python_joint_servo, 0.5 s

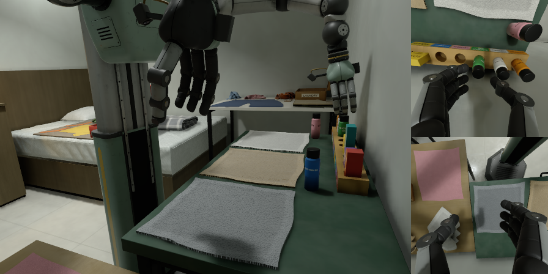R joints 122 42 -127 116 -77 27 51, 421 -264 1070, -25 -7 -97, -26 97 0, 78, tips 0 -49 145, 23 47 147, 0 47 147, -23 47 147. L joints 107 64 -122 107 -66 -6 57, 518 390 978, 17 4 -98, -26 97 0, 40, tips 0 30 145, 23 -28 146, 0 -28 147, -23 -28 146. Torso joints 823. Base. Camera 695 -539 1121, -61 75 -25, 78 62 -5
right.servo_j([2.134, 0.733, -2.220, 2.020, -1.338, 0.464, 0.887])
right.gripper.move(0.078)
right.move_thumb(0.000, -0.049, 0.145)
right.move_index(0.023, 0.047, 0.147)
right.move_middle(0.000, 0.047, 0.147)
right.move_ring(-0.023, 0.047, 0.147)
left.servo_j([1.860, 1.113, -2.123, 1.872, -1.154, -0.111, 0.990])
left.gripper.move(0.040)
left.move_thumb(0.000, 0.030, 0.145)
left.move_index(0.023, -0.028, 0.146)
left.move_middle(0.000, -0.028, 0.147)
left.move_ring(-0.023, -0.028, 0.146)
torso.move(0.823)
base.move(0.000, 0.000, 0.000)

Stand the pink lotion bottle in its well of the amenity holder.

right.servo_j([2.134, 0.733, -2.221, 2.019, -1.338, 0.464, 0.886])
right.gripper.move(0.079)
right.move_thumb(0.000, -0.050, 0.145)
left.servo_j([1.928, 1.341, -2.105, 2.045, -1.250, -0.165, 0.934])
left.gripper.move(0.044)
left.move_thumb(0.000, 0.032, 0.145)
left.move_index(0.023, -0.030, 0.146)
left.move_middle(0.000, -0.030, 0.147)
left.move_ring(-0.023, -0.030, 0.146)
